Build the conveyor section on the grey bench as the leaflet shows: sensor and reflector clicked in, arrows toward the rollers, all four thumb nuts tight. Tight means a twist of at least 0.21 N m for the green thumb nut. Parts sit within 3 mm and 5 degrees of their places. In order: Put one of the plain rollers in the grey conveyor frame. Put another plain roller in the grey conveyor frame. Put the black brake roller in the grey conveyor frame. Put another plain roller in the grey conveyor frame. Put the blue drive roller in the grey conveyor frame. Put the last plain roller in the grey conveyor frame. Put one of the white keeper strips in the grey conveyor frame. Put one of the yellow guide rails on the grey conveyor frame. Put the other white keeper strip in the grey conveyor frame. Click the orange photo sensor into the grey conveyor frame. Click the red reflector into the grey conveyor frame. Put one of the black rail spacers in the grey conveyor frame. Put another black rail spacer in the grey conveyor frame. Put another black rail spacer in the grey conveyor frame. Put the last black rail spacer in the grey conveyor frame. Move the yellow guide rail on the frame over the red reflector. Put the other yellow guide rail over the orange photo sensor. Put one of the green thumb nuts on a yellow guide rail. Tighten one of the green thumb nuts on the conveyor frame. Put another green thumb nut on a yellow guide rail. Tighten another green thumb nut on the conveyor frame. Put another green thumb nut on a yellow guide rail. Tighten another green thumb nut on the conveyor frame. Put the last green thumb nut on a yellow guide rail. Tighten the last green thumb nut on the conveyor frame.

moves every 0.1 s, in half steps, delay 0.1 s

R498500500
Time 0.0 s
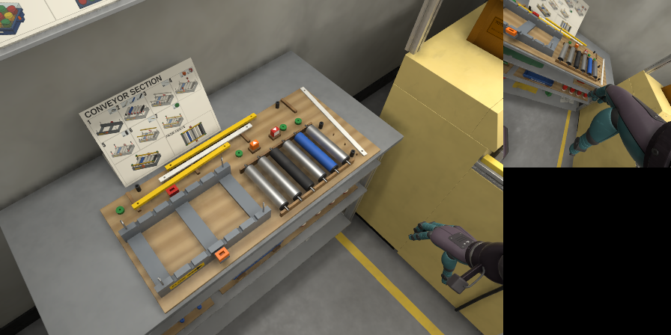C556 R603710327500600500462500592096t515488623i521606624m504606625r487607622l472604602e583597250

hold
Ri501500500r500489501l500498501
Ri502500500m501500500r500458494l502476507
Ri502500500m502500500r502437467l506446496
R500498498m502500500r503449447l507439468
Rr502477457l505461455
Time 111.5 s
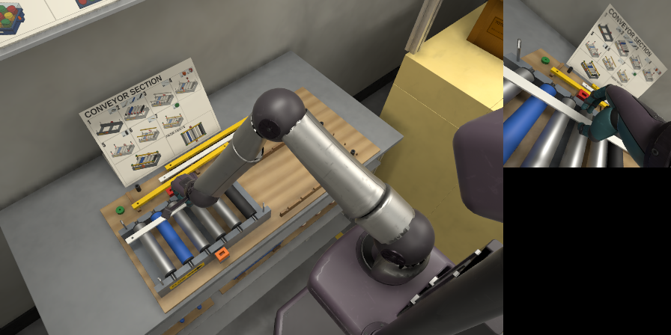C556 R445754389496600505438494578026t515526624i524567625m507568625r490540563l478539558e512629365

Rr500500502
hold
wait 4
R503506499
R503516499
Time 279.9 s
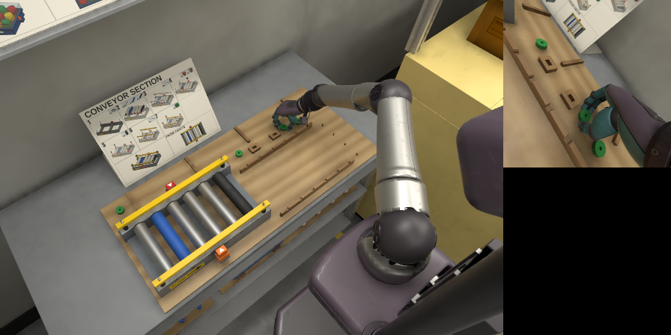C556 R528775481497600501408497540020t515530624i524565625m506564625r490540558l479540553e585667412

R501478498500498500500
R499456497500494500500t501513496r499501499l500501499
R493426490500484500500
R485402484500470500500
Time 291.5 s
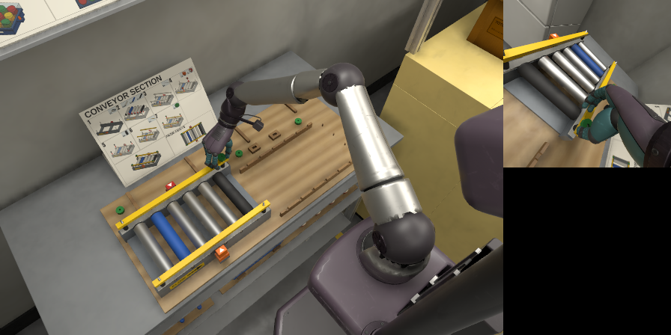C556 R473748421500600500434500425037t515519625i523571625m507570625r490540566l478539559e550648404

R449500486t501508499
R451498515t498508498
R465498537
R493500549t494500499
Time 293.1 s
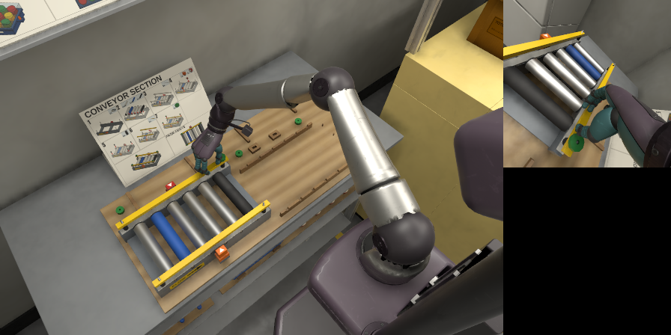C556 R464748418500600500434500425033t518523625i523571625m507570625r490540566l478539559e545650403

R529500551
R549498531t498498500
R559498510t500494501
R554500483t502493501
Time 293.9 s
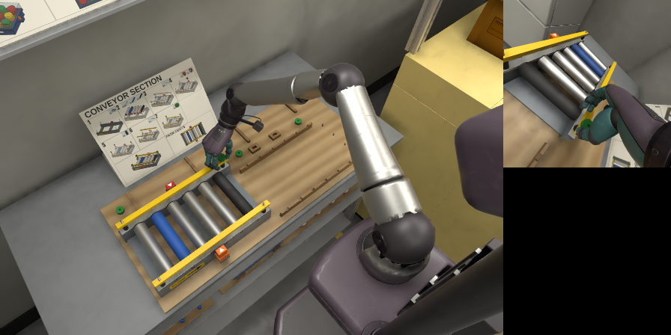C556 R473748421500600500434500425038t515518625i523571625m507570625r490540566l478539559e550649405

R440498481t501505499
R445498519t499503499
R466500546t497502500
R499500555
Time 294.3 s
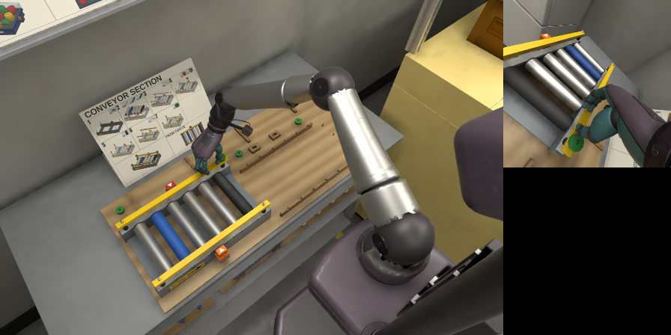C556 R464748419500600500434500425033t517523624i523571625m507570625r490540566l478539559e545650403

R529500551
R549498531t499498500
R559498510t501495500
R554498483t503494501
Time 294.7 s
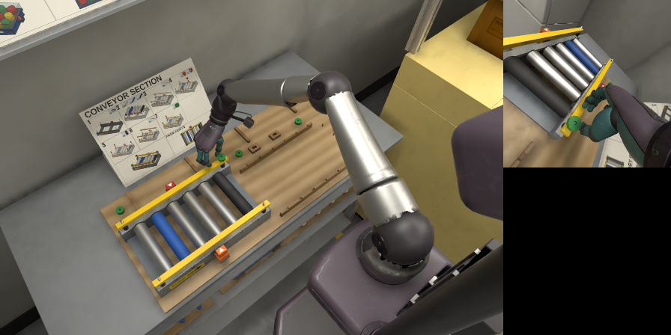C556 R467748426500600500434500425030t511526624i523571625m507570625r490540566l478539559e545654404

R541500459t506496501
R513498442t507500500
R487498437t507503500
R458498457t503504499
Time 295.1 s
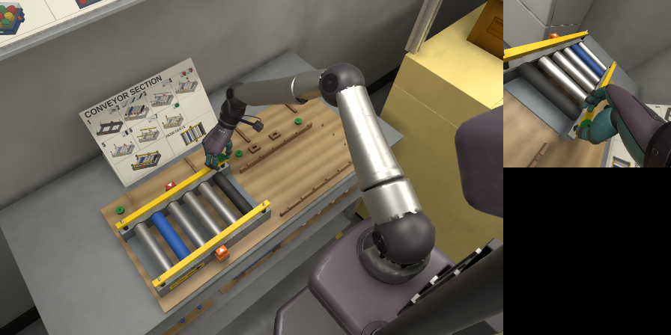C556 R473748421500600500434500425037t516518625i523571625m507570625r490540566l478539559e550649405

R442500482t501504500
R448500518t498503500
R466500546t497501500
R498498556
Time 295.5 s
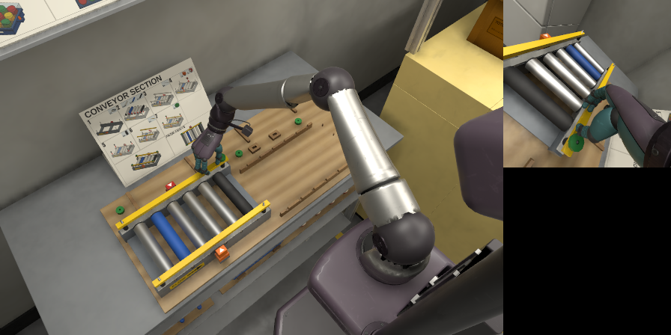C556 R464748418500600500434500425032t517524624i523571625m507570625r490540566l478539559e545650403

R528498550t498499500
R549498531
R558498513t500497500
R552500506t503494501
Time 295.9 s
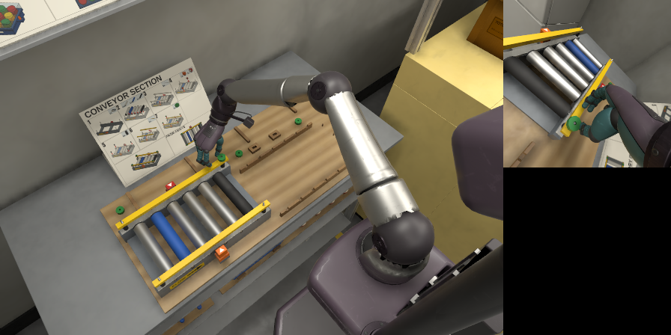C556 R467748426500600500434500425028t511528623i523571625m507570625r490540566l478539559e545654404

R542500508t507493502
R526500505t506499501i500489500m500490500
Rt502508499i500497500m500498500r500500499
Rt501520496i499493498m499494498r500500497l501501498
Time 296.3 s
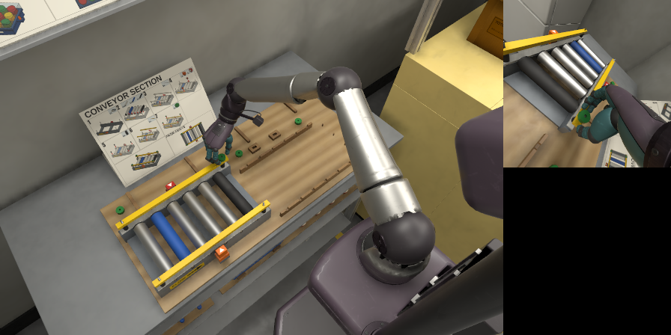C556 R473748427500600500434500425030t515522625i524566626m507566625r490540566l478539559e549652405

Rt500505500i500499500m500501500r500499500l501500500
Rt499498500i500499500r500500501
Rt500507498i499494499m500495499r500501500l500500499
Rt502519494i499489497m499489496r500500497l500500497
Rt502525491i498486496m499487495r500500497
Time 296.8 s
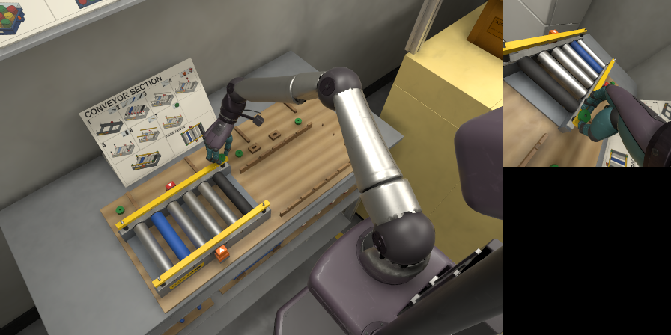C556 R473748427500600500434500425021t515529624i523565625m506566625r490541565l479539558e550652405

Rr500500497l501501497
Rt502525491i498486495m500487495r500500497
Rl501501498
Rr500500497l500500498
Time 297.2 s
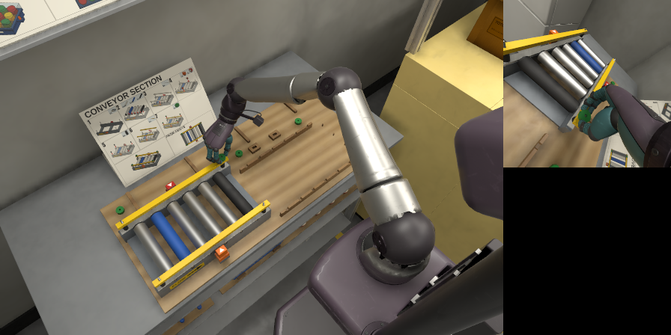C556 R473749427500600500434500425019t516531624i524564625m507565625r490540561l479540555e550652405

Rl500500498
hold
Rr500501498l500501498
R503498499500512500500
R503498499500534500500
R503498499500556500500t501525490r499501499l500501499
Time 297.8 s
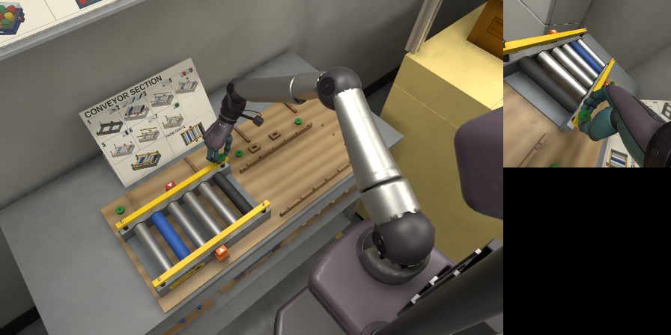C556 R473749427500600500433500426019t516531624i524564625m507565625r491541558l479541552e550652405

R503498499500570500500
R503498499500576500500
R503498499500578500500t504525490i498488496r500501499
R502498501502578501500
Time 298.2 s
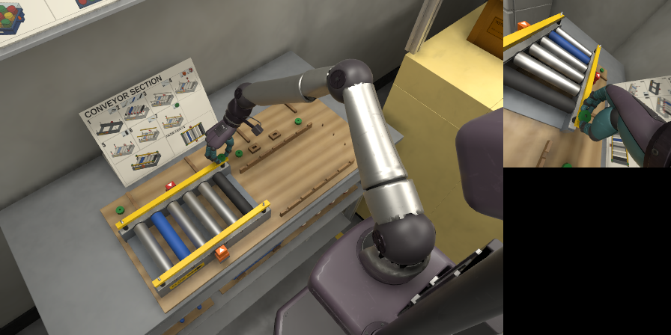C556 R473749427501600500412500452018t513531623i524563625m507565625r490542557l478542551e555645404

R503498499502578501500
R504498500502578501500
R504498500500578500500t506525490r500501500
R504498500500578500500
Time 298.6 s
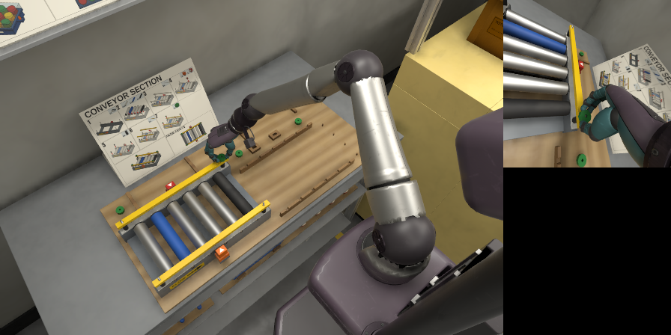C556 R473749427500600500400500493018t513531623i524562625m507565625r490542556l478542551e557636401

R504498500500578500500
R504498500502578501500
R504498500502578501500
R504498500502578501500t508525491i497488496m498485494
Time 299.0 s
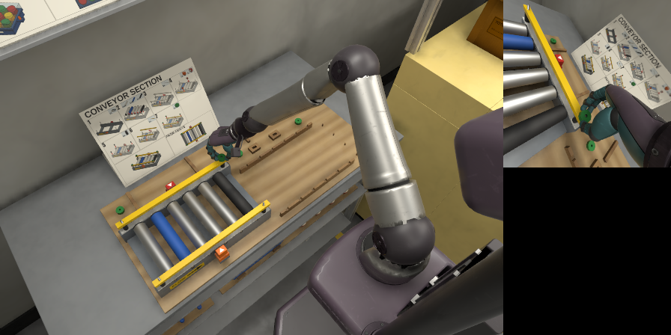C556 R473749426500600499406500535018t513531623i525563625m507566625r490543556l478542551e551629395

R504498500501578498500e392464413
R504500500501580498500
R507500499501580498500
R507498499501568498500
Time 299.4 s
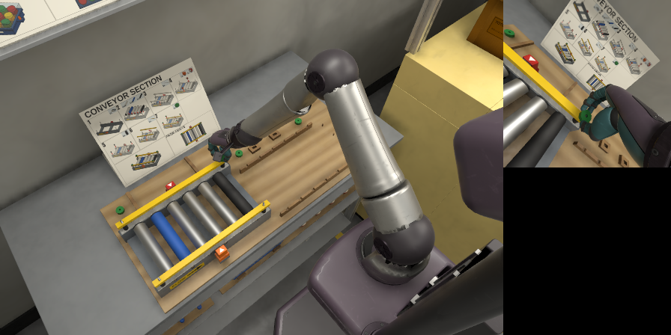C556 R473749426500600499429500570018t513531623i524562625m506566625r490543556l478542551e536623384

R507498499503550499500t510524491
R506498501503532499500
R506498501503522499500
R508498502500516500500
